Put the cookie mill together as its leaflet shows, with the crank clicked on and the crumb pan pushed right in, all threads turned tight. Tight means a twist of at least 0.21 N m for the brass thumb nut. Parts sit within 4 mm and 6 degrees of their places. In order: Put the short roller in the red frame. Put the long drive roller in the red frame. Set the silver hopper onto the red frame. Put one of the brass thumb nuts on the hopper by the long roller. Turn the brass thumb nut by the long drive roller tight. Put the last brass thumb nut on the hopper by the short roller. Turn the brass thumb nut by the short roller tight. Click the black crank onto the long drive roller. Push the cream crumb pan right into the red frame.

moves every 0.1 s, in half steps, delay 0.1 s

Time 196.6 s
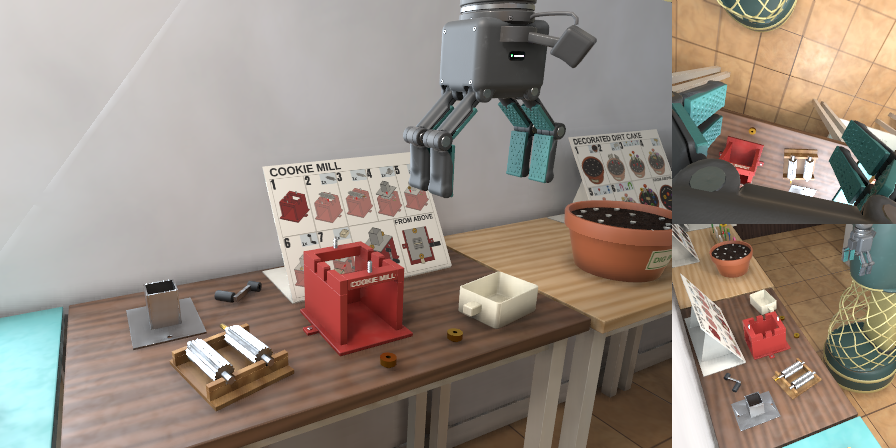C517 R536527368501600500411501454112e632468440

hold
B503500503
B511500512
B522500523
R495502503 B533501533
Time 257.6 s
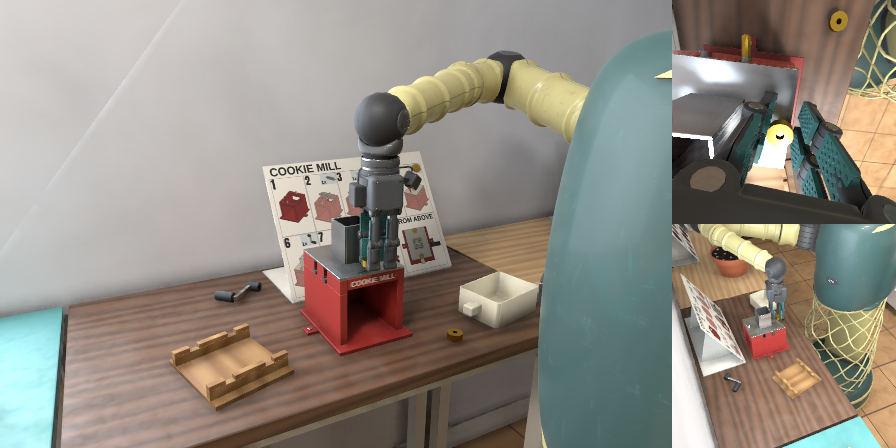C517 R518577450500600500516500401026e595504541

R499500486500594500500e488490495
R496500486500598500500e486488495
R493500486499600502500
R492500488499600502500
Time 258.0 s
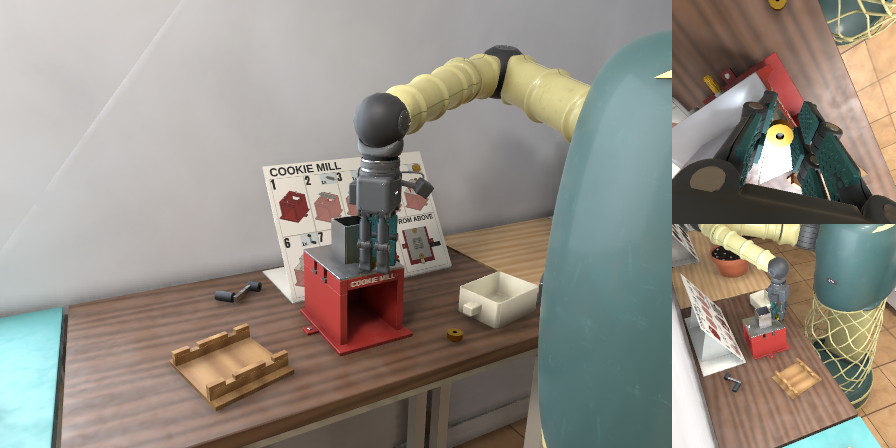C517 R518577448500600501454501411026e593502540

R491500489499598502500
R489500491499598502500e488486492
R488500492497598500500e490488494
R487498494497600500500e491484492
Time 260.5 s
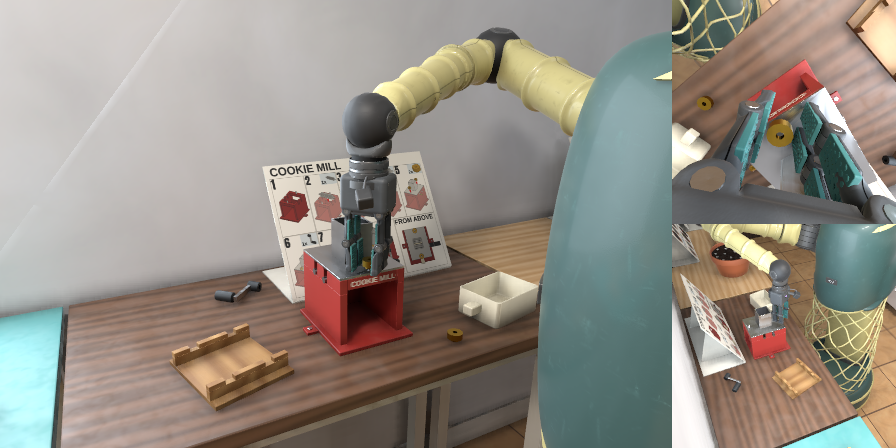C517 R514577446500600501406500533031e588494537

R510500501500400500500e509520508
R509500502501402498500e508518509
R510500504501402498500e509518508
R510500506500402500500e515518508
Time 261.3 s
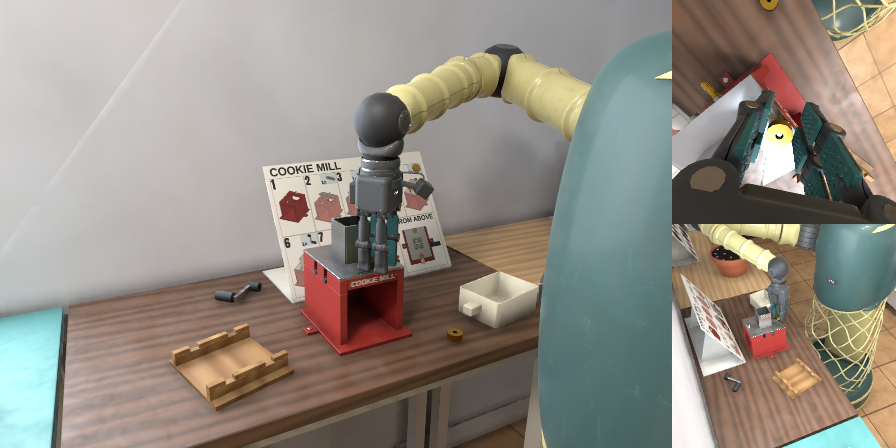C517 R518577448500600500465500406031e594501540

R501500511501414498500e507514504
R499500507500432500500e506510502
R499498504500456500490
R499500502502482501500
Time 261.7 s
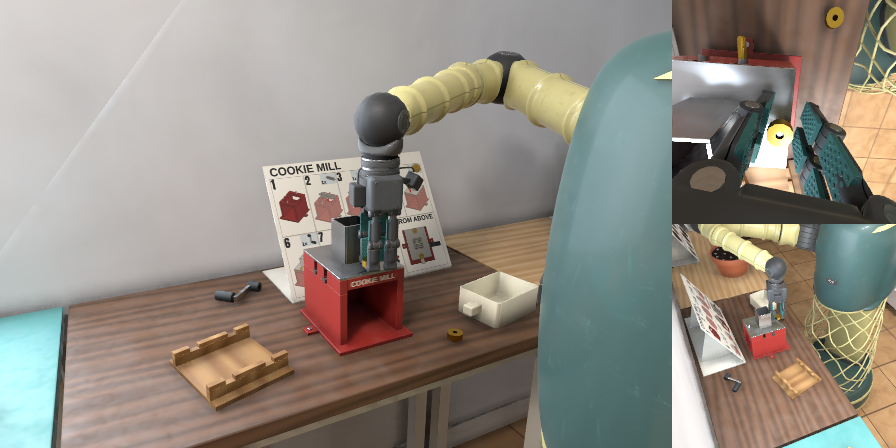C517 R518577450500600500529500404031e596505542

hold
R500500497500500500500
R500500497500514500500
R501500493500542500500
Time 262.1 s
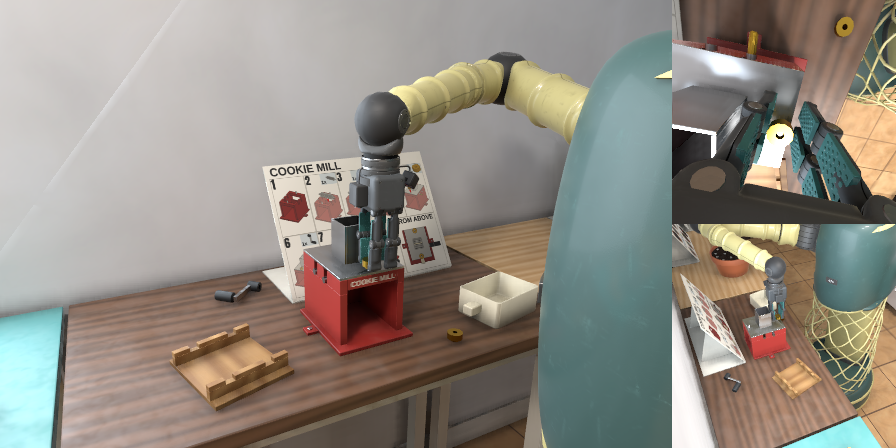C517 R518577451500600500537500407027e596505542

R501500490500568500500
R498500487498586499500e488490495
R496500486498596499500e486490495
R496502486500598500500e486488495
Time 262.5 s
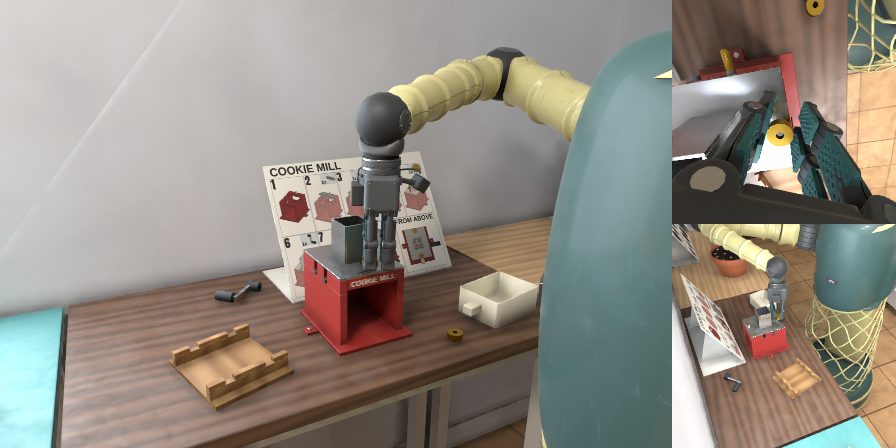C517 R518577449500600501481501402027e593502541

R493502486499600502500
R491500489497600500500
R489500491497598500500
R488500492499598502500e490486494
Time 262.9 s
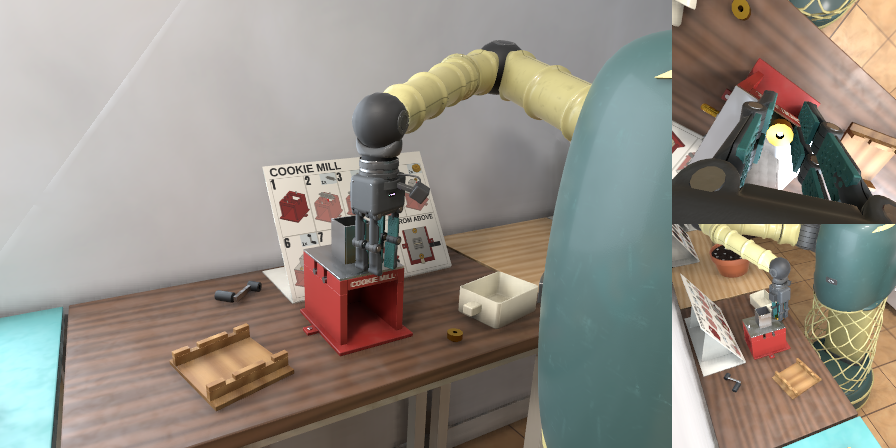C517 R517577447500600501424501435027e591499539

R487502494499598502500e490490494
R487500497499600502500e492486493
R486500498499600502500e494486495
R486500501499604502500e497484495
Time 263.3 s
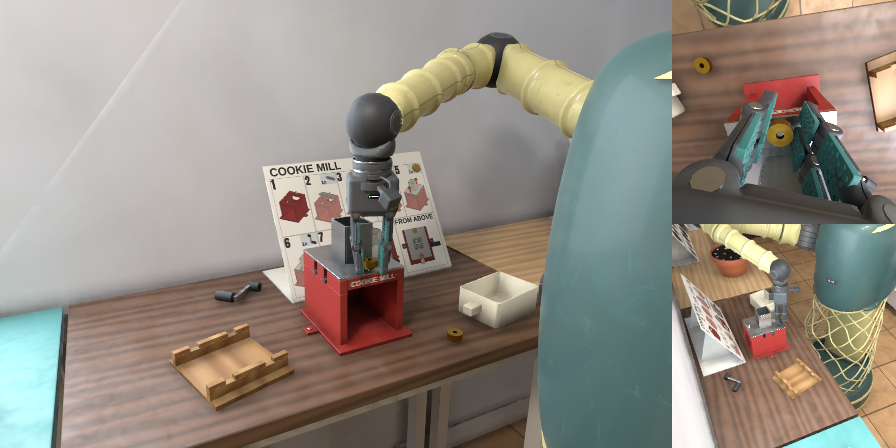C517 R515577446501600501400501506027e588495537

R487500502499602502500e500482494
R489500504500592503500e501486496
R492500503500570503500e503490497
R494500500499544502510
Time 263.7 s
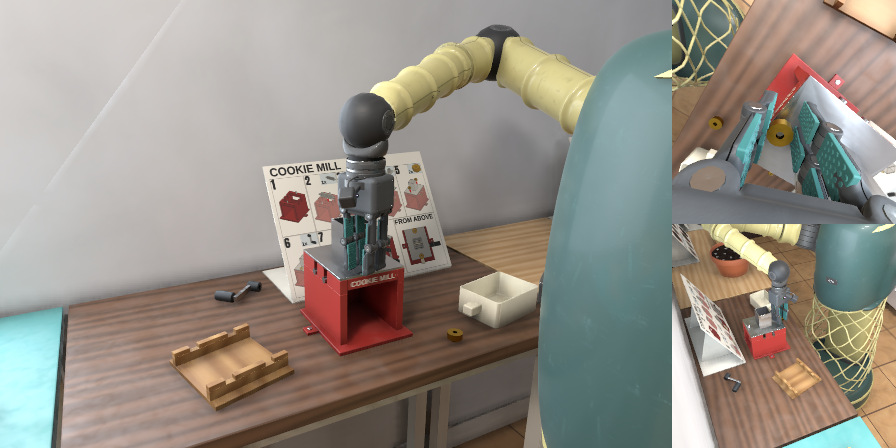C517 R512577447501600501437500577027e588491536

R496500499500518500505
hold
R500500500
hold
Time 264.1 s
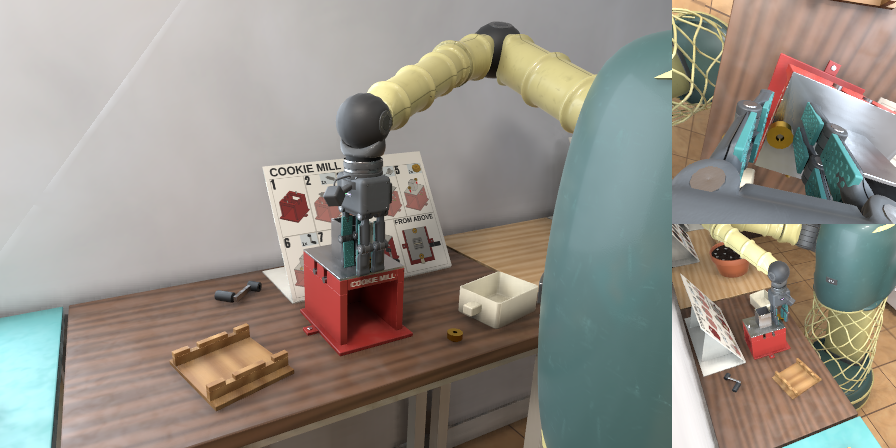C517 R511577447501600501448500585032e588490535

hold
R501500498500488500500
R504500495500458500500
R507500492500430500500
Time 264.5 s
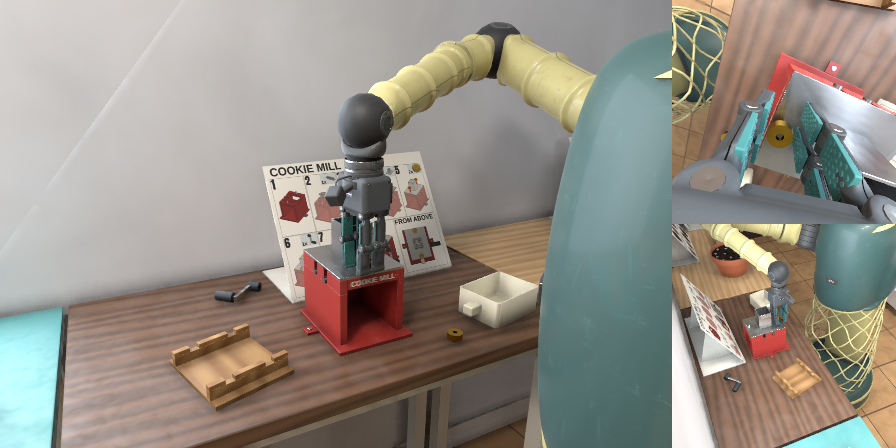C517 R512577447501600501444500583032e588491536

R509500492500412500500
R511500494500400500500e503522508
R512500495500398500500e505524510
R511500496500398500500e505520507
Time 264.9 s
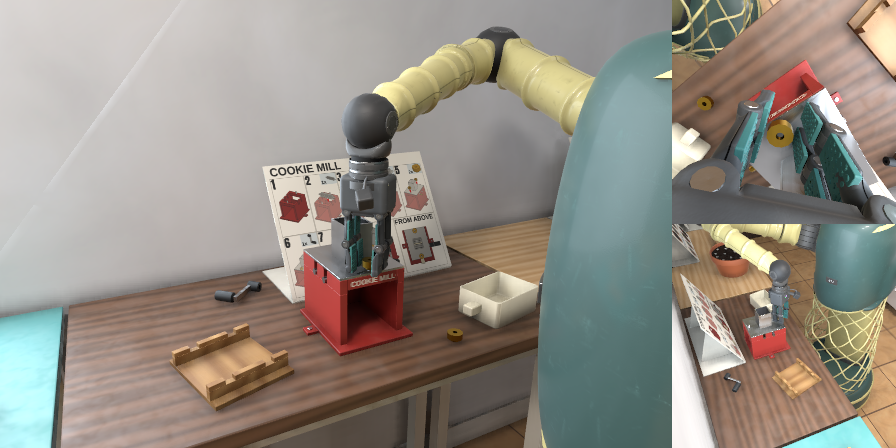C517 R514577446500600500405500533032e588494537

R510500501502398501500e508518507
R510500504502402501500e512518508
R512500505501402498500e511522509
R510500506501400498500
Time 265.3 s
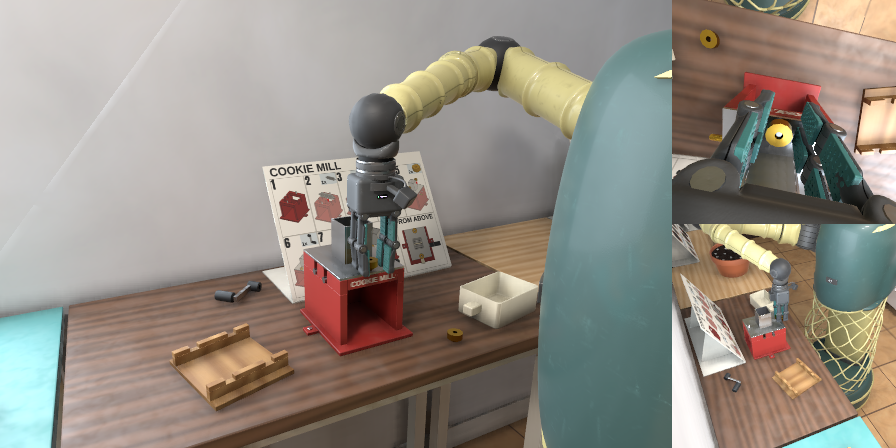C517 R516577446500600501410500457032e590498539

R508500507500400500500
R506500508500402500500
R504500511501402498500e510516506
R501500511501400498500e509520508
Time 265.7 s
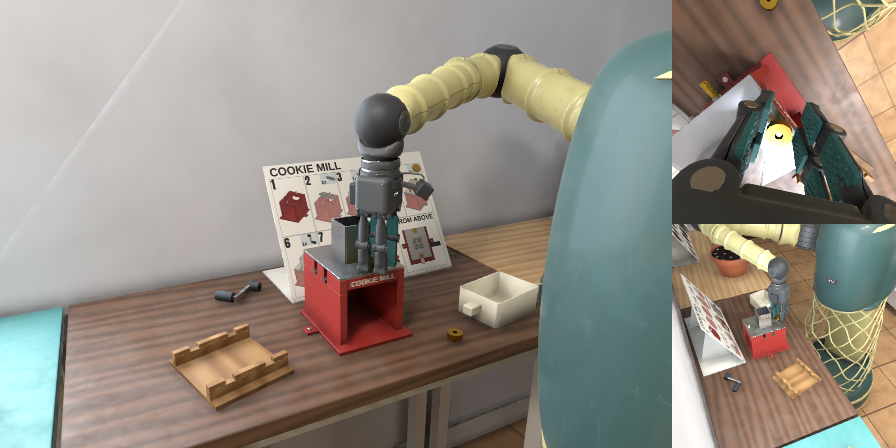C517 R518577448500600500464500407032e593502540

R499500510500412500500e509518505
R499500507502432501500e507510504
R499498504502456501490
hold
